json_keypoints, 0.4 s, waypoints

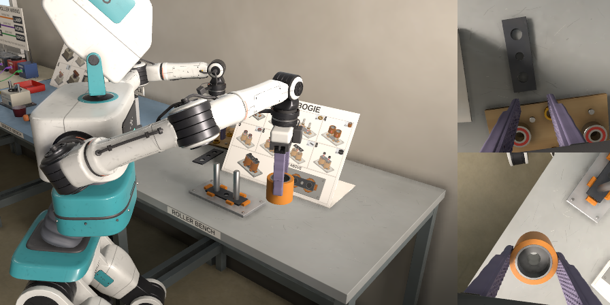R 537 -97 967, 0 0 -100, 29 96 0, 69. L 381 520 861, 0 -1 -100, -82 58 -1, 45. Base. Camera 358 -1155 1519, 4 92 -40, 100 -4 1
{"right": {"points": [537.1, -96.9, 1087.2, 523.5, -139.4, 967.3, 549.7, -54.3, 967.2]}, "left": {"points": [381.2, 520.8, 981.4, 354.7, 538.2, 861.2, 407.7, 500.9, 861.6]}, "base": [0.0, 0.0, 0.000]}

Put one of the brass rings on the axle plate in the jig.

{"right": {"points": [536.9, -96.9, 1089.0, 524.8, -134.7, 969.0, 548.0, -59.1, 968.9]}, "left": {"points": [432.9, 639.4, 982.0, 407.2, 657.2, 861.9, 459.7, 620.9, 862.2]}, "base": [-0.2, 0.0, 0.001]}
